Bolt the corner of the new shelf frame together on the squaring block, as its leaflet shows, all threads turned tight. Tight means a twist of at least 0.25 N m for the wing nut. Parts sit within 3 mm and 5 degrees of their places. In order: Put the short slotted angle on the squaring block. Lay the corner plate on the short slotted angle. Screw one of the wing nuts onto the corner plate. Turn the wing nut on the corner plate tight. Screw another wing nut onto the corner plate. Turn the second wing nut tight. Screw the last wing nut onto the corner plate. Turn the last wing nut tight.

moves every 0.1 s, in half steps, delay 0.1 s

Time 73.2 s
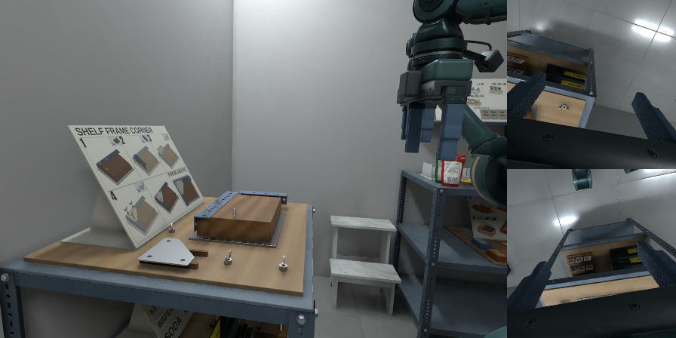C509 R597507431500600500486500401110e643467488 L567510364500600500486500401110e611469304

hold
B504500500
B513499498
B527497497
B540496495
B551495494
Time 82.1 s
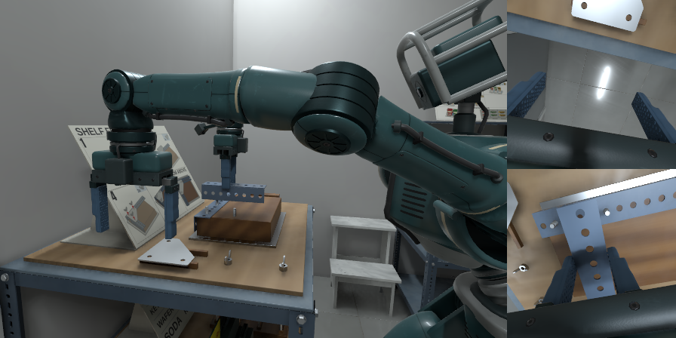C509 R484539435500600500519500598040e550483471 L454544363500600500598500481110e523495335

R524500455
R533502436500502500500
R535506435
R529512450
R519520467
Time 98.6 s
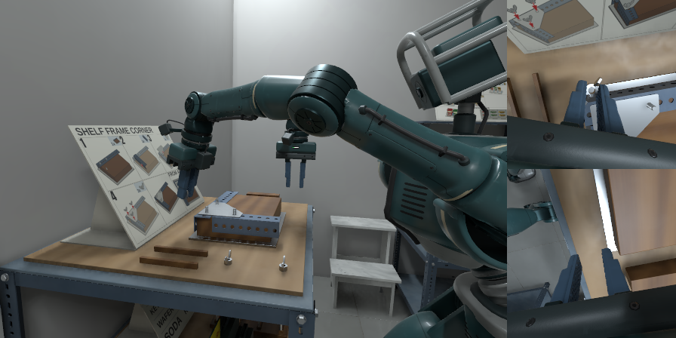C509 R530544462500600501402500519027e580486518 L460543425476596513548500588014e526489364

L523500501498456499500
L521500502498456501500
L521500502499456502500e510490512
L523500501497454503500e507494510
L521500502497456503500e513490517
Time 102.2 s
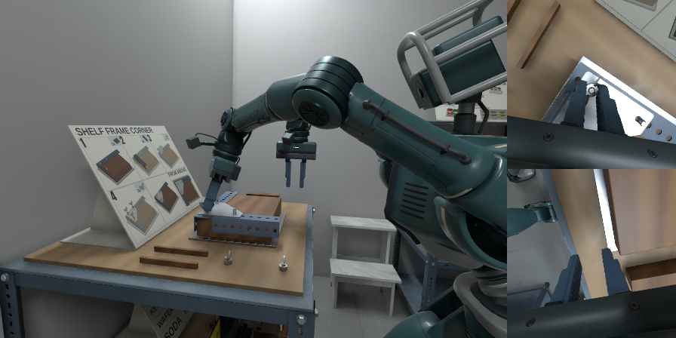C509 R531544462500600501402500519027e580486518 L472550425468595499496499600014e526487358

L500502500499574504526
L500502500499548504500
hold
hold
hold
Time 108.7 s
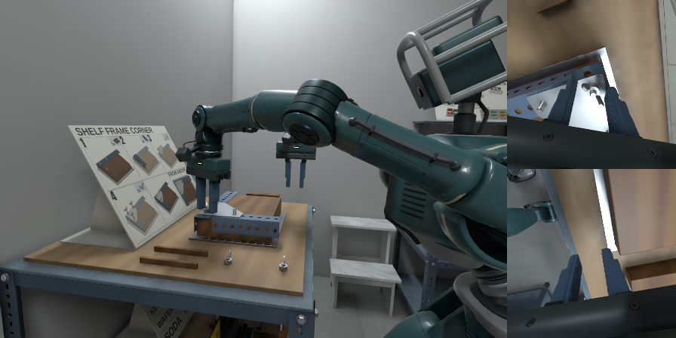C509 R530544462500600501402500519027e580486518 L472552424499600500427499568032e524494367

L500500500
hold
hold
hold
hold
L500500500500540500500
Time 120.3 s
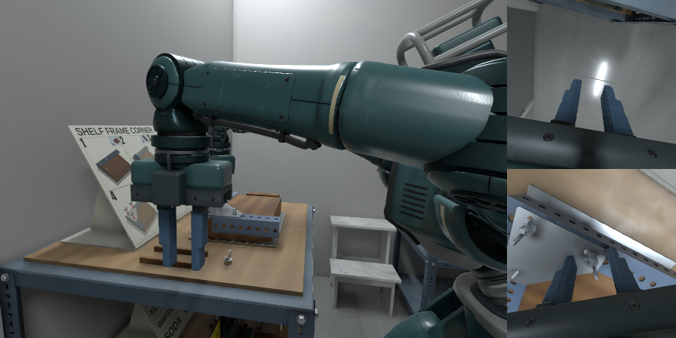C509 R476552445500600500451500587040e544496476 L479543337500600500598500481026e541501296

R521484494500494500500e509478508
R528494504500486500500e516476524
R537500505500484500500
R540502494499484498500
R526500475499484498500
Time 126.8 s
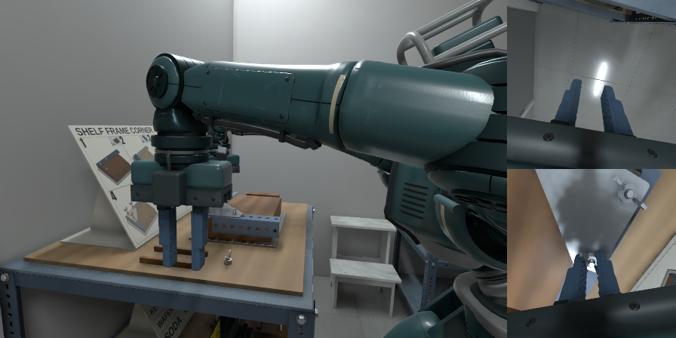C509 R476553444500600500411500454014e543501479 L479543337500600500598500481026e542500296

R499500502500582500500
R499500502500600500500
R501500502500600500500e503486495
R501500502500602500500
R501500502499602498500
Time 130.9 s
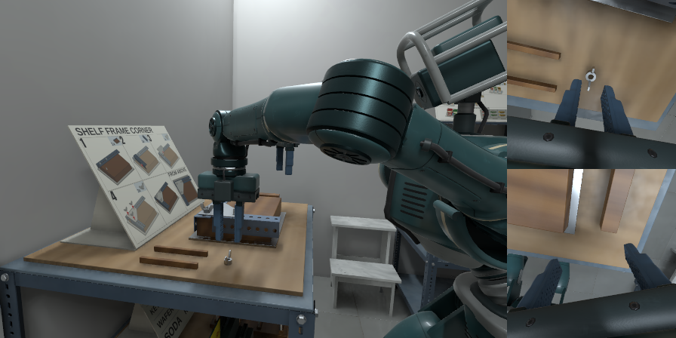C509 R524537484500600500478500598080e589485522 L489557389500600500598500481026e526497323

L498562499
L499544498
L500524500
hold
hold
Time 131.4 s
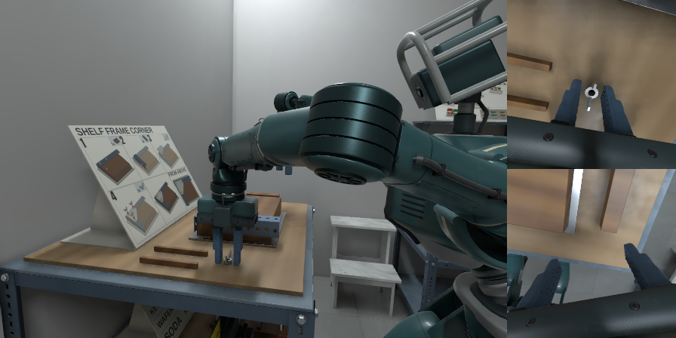C509 R524537484500600500478500598080e589485522 L489568389500600500598500481026e524501323

L500498500501500502481
hold
hold
hold
hold
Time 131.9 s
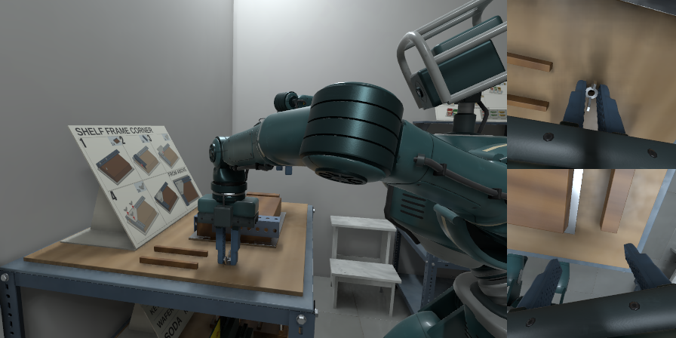C509 R524537484500600500478500598080e589485522 L489568389499600500598501481015e524501323

hold
L500460500
L500422500
L502404506
L502414514
L502432535499502498500e503466539
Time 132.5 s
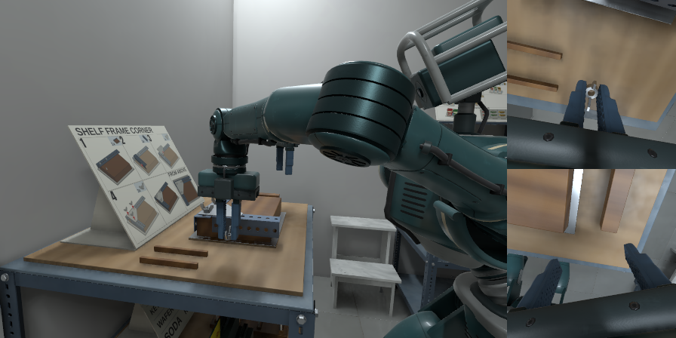C509 R524537484500600500478500598080e589485522 L489550390499600501598501481015e526495324

L503452558
L503476585500502500500
L502492602500502500500
L502504610500504500500
R501500502 L504506603
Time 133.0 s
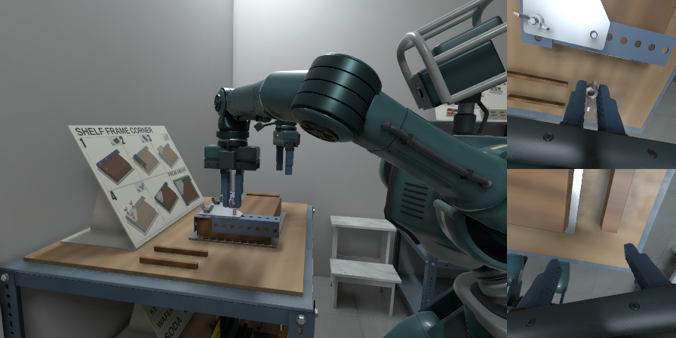C509 R524537484500600500478500598080e589485522 L489544412501600500598499479015e523492345

L503506566501502502500
hold
hold
hold
L500500500
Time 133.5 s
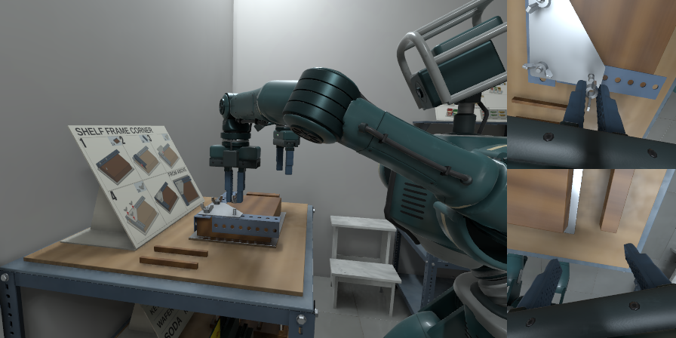C509 R524537484500600500478500598080e589485522 L490545420500600500598500478015e523492352

L501504502
L499508504
L499512504
L499512502
L501510502
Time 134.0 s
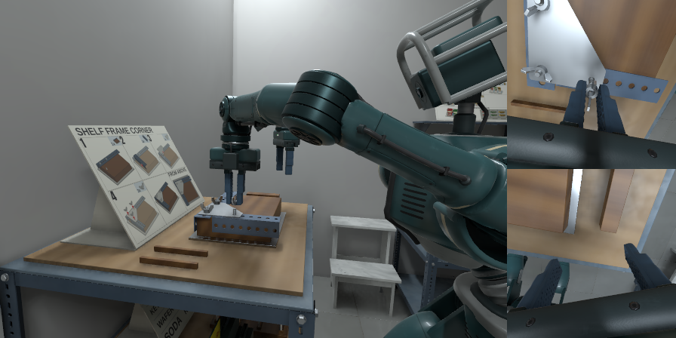C509 R524537484500600500478500598080e589485522 L490546421500600500597500478015e523493353

L501510502
L500512500
L500512500
L500512500
L500514500
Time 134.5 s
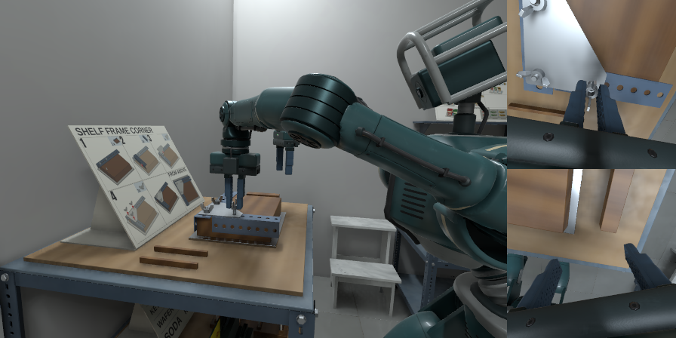C509 R524537484500600500478500598080e589485522 L490549421500600500597500478015e522494353

L498512501
L500510500
L499506498
hold
hold
L499504498500548500500e498502501
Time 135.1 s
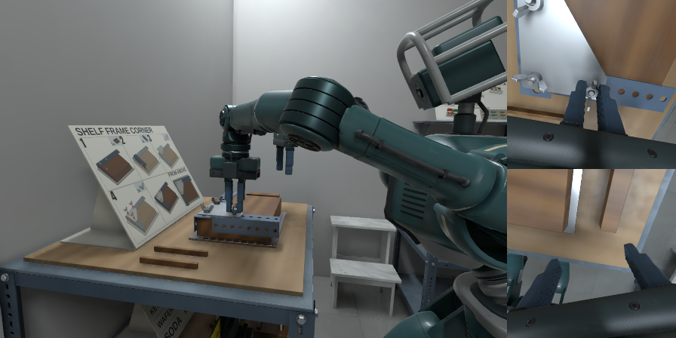C509 R525537484500600500478500598080e589485522 L490551422500600501597500478015e522495353

L499504498498594501500
L499502498498614501500
L500502500500608500525
L500502500500570500500
L500502500500528500500
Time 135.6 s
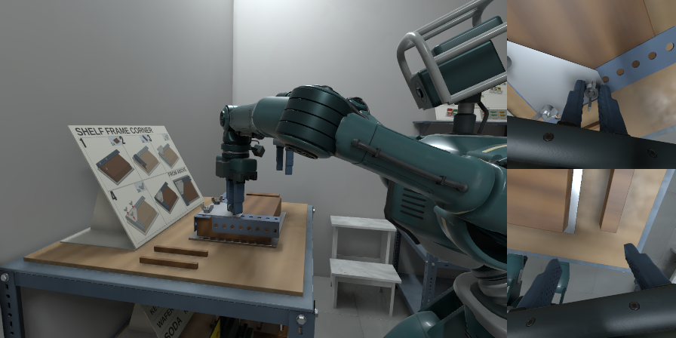C509 R524537484500600500478500598080e589485522 L490551421499600501553501415023e520498352

L500500500
hold
hold
L499498498
L504488493
L511480486
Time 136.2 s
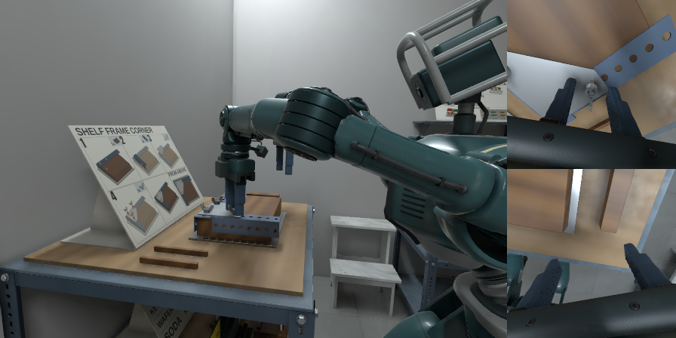C509 R524537484500600500478500598080e589485522 L490551421499600501549501413040e520499352

L519484494500494500500
L526494505500486500500
L537500504500482500500
L539500492500484500500e507482483
L526500475500484500500
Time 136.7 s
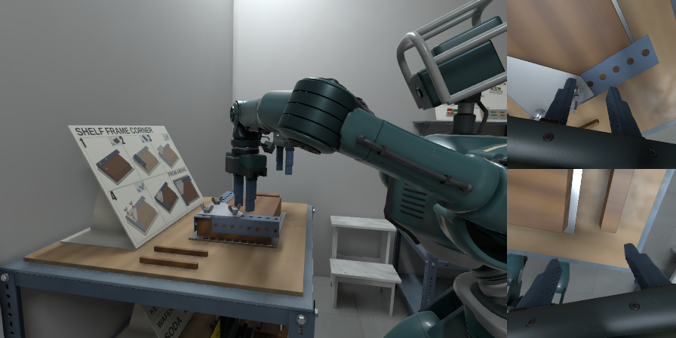C509 R524537484500600500478500598080e589485522 L497549420499600501557501418040e521496349

L510500464499484498500
L482500460499482498500
L461500468499482498500
L451500483498482501500
L456502499498482501500
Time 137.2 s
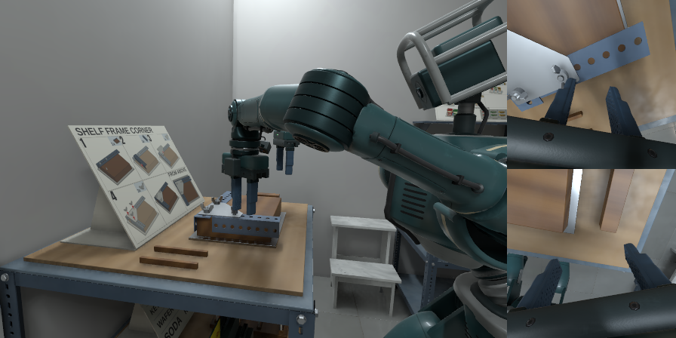C509 R525537484500600500478500598080e589485522 L494549413500600501568500427040e522495342

L472502523500482500500
L487502541500482500500
L513500548501484502500
L537500545501484502500
L549500531501484502500
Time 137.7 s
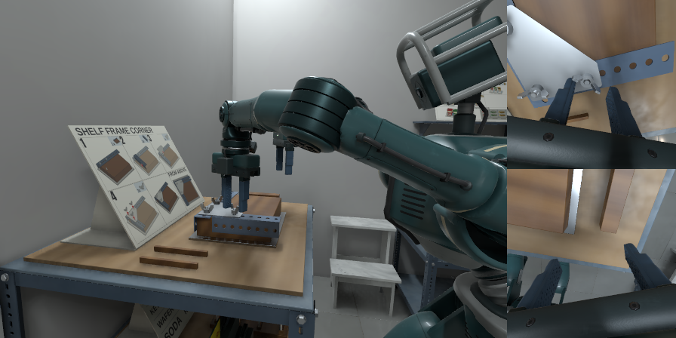C509 R524537484500600500478500598080e589485522 L492549421500600500580500440040e522495351

R500500500 L550500512500484500500
L536500487502484499500
L522500468502484499500
L497500457500484500500e505490461
L474500456499484498500
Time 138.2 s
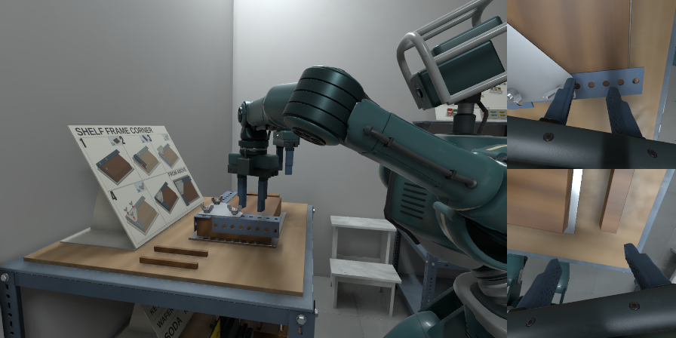C509 R524537484500600500478500598080e589485522 L500549419499600501587501451040e523493347

L460500466499482498500
L457502482498482501500
L464502511498482501500
L473502535500482500500
L497500551500482500500
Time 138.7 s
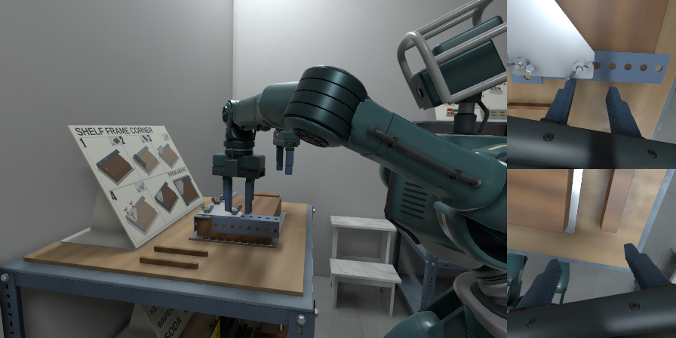C509 R524537484500600500478500598080e589485522 L491549417500600500594500467039e522494348

L521500554501484502500
L535500546501484502500
L540500530500484500500
L538500501500484500500
L533500479502486499500
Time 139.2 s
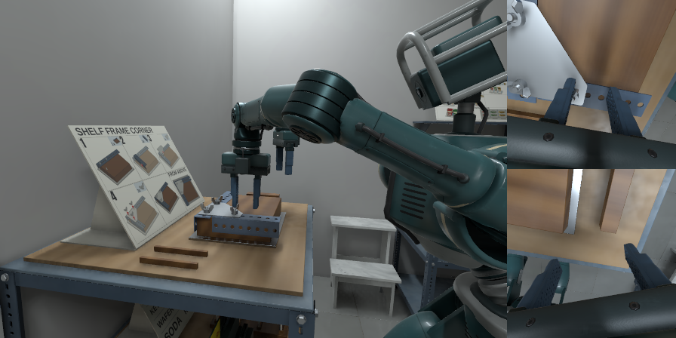C509 R524537484500600500478500598080e589485522 L498549425500600500598500482040e523492354

L515500460500484500500
L491500450500482500500e506490456
L476500455500482500500
L467500468499482498500
L463500496499482498500
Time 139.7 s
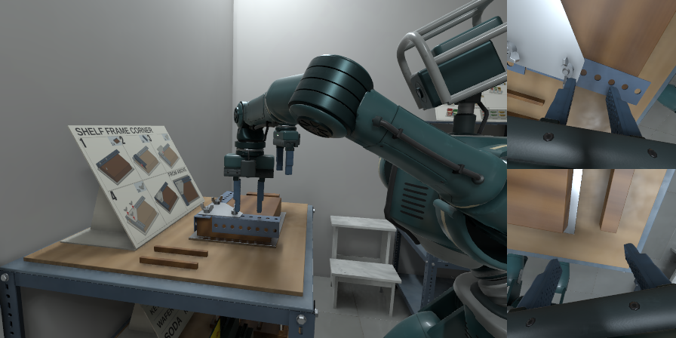C509 R524537484500600500478500598080e589485522 L497549416499600501600501495039e524490346

L461502522498482501500
L476502545499484502500
L498502557499484502500
L516500554500484500500
L527500542500484500500
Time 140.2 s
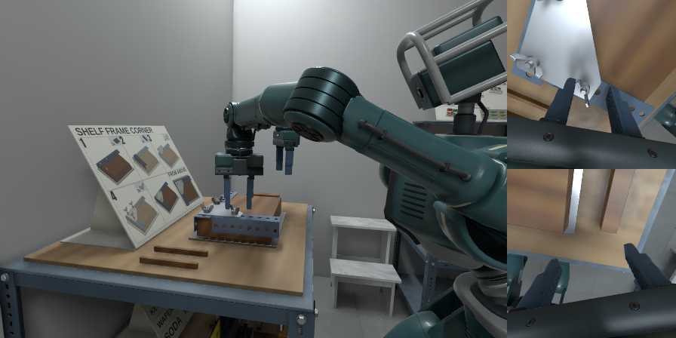C509 R524537484500600501478500598080e589485522 L492549425500600500599500511040e523492354

L534500515502484499500
L539500490502484499500
L529500466500484500500
L510500451500482500500
L493502450500482500500e504488457
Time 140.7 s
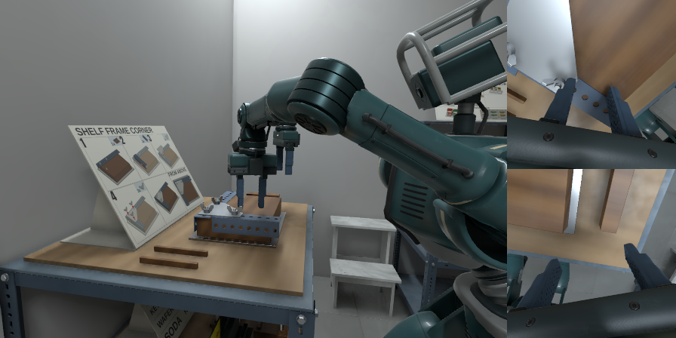C509 R524537484500600500478500598080e589485522 L500550424499600500597501525040e525489354

L480500460500482500500
L466500485499484498500
L456500505499482498500
L467502521498482501500
L485502527499484502500
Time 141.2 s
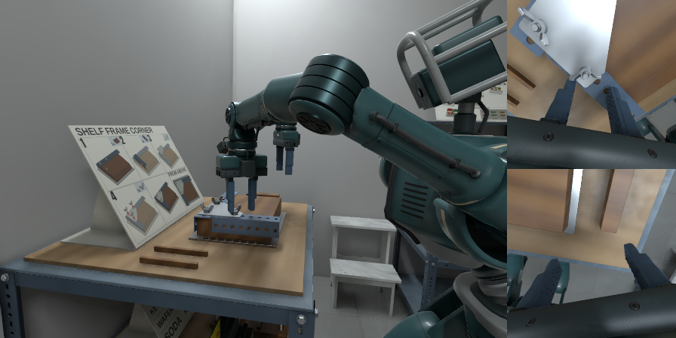C509 R524537484500600500478500598080e589485522 L492550420500600500591500542040e524490352

L488510516501490502500
L484518503502498499468
L486514496500500500500
hold
hold
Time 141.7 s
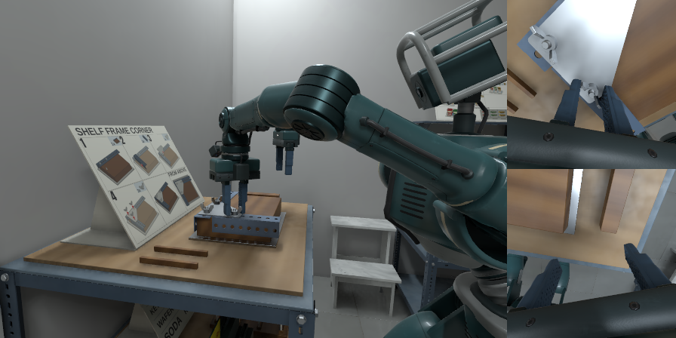C509 R524537484500600500478500598080e589485522 L490552421500600500589500546023e523491354

L500500500
hold
hold
hold
L500500500500540500500
L500500500500582500500
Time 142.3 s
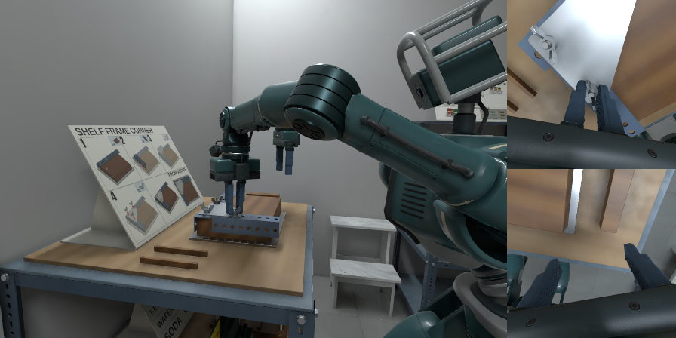C509 R524537484500600500478500598080e589485522 L490552421500600500589500546014e523491354

L500500500500600500500
L500500500500598500500e495512497
L500500500500600500500
L498500501500600500500
L498500501500594500500
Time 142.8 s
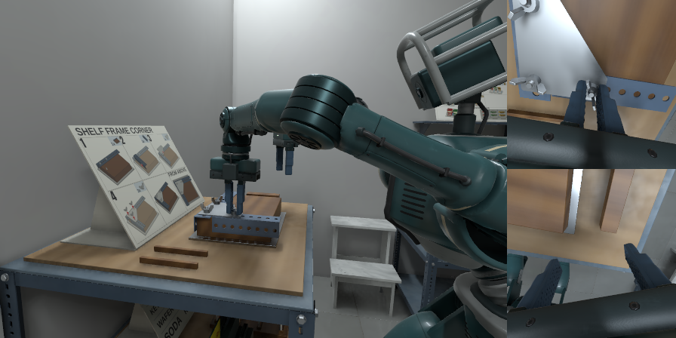C509 R524537484500600500478500598080e589485522 L490552421499600500594501466014e522495353

L498500501500586500500
L498500501500576500500
L498500501500566500500
L498500501500560500500
L498500501500554500500e500500500
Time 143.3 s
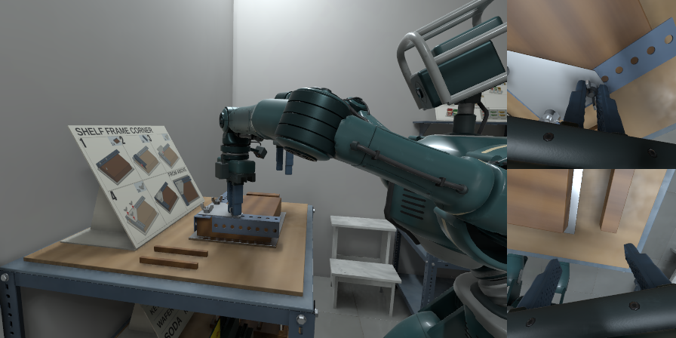C509 R524537484500600500478500598080e589485522 L490552421500600500542500409014e520500352

L498500501500534500500
hold
hold
L498500501501504502517
hold
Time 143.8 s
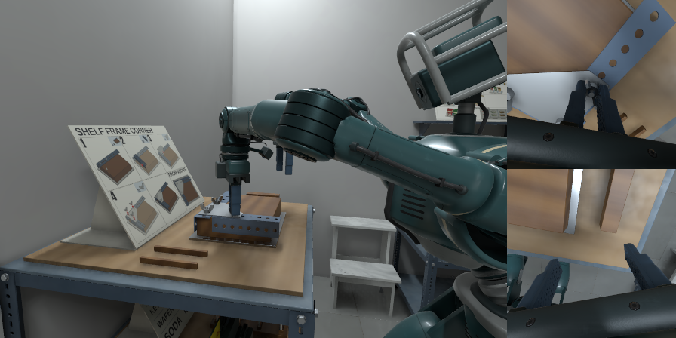C509 R524537484500600500478500598080e589485522 L490552421500600500524500403014e520499352

hold
hold
L502496499
L503470495
L505442488500500500540
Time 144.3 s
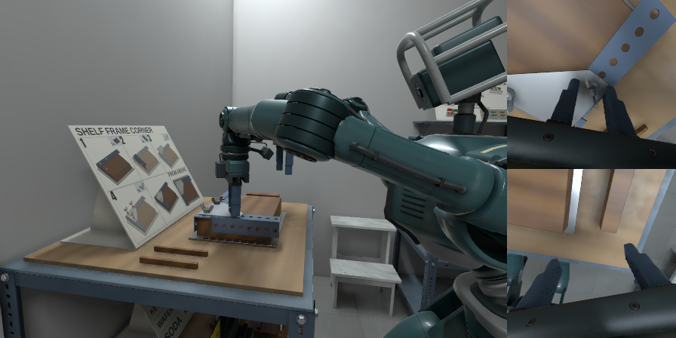C509 R524537484500600500478500598080e589485522 L490551421500600501522501403031e520498352

L510430472500500500540
L515432454500500500540
L520436435499500498539
L524438422
L527440417
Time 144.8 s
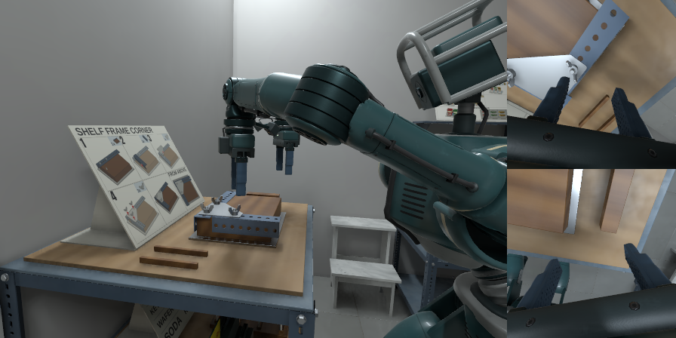C509 R524537484500600500478500598080e589485522 L493534410500600501522501403064e524491340

L526444421
L518464451
L507488481
hold
hold
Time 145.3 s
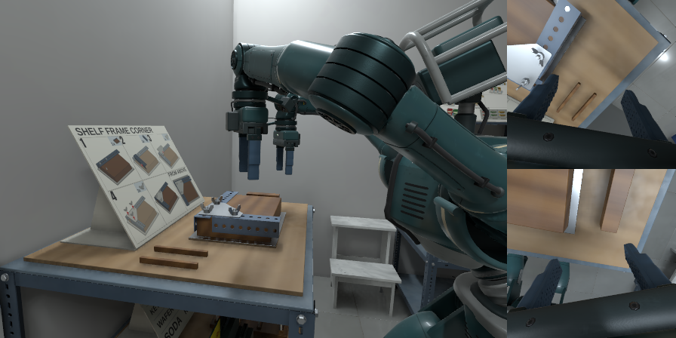C509 R524537484500600500478500598080e589485522 L498525397500600501522501403080e528488330

hold
hold
hold
hold
hold
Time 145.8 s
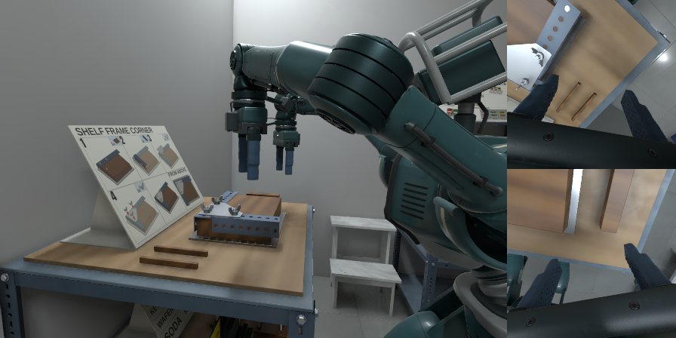C509 R524537484500600500478500598080e589485522 L498525397500600500522500403080e528489330

hold
hold
hold
hold
hold
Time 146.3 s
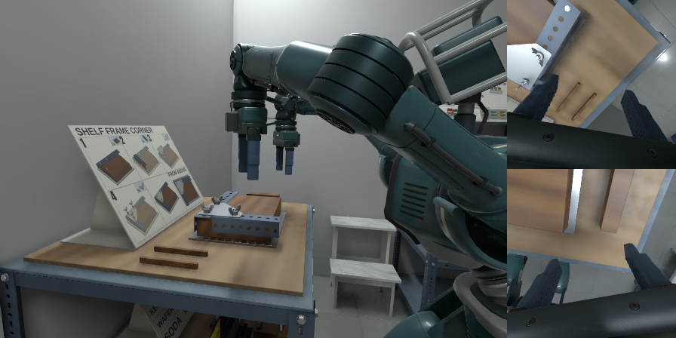C509 R524537484500600500478500598080e589485522 L498525397500600500522500403080e528489330

done
